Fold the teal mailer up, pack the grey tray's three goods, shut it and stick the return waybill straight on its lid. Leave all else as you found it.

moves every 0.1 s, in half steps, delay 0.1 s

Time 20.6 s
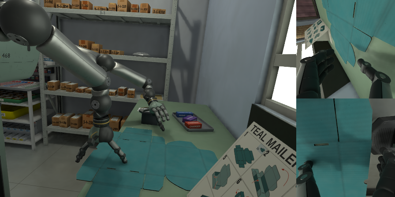C513 R465605410503600500400503509126t500409635i523587638m500588638r477588638e433489358 L529588475535548419507584553060t500540645i523463647m500463647r477463647e443516513

hold
R498502499t500504502
R503510497500500504500
R507516494
R493516495500500506500
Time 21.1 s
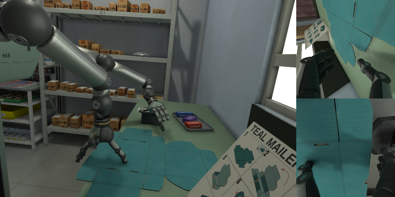C513 R466605410503600500400503509126t500410635i523588638m500588638r477588638e433489359 L529588475535548419507584553060t500540645i523463647m500463647r477463647e443516513

R477512497
R479510498
hold
R488506497t500510507
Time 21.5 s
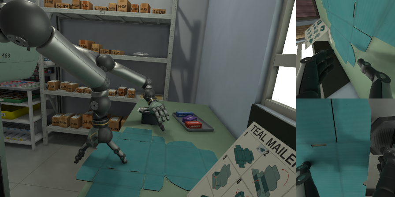C513 R464606411503600500400503509126t500405632i523588638m500588638r477588638e433490358 L529589475535548419507584553060t500540645i523463647m500463647r477463647e443516513

Rt500511507
R499496497500500500500t500512508
R508476497500500504500t500513509
R522456494501502509500t500512508
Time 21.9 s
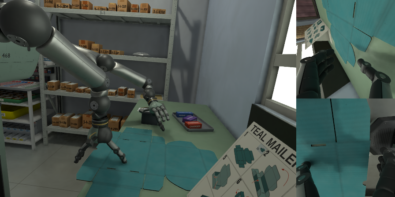C513 R464606411504600499400504509126t500407634i523588638m500588638r477588638e433489358 L529589475535548419507584553060t500540645i523463647m500463647r477463647e443516513

R551464492501502507500t500505503
R575488491t500497498
R566512490t500494496
R539530494500502500500t500494496
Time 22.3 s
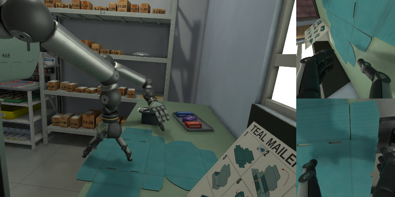C513 R475600409500600500400500510126t500416640i523588638m500588638r477588638e434487361 L529588475535548419507584553060t500540645i523463647m500463647r477463647e443516513

R515534495
R501528496
R499522497t500498499
hold
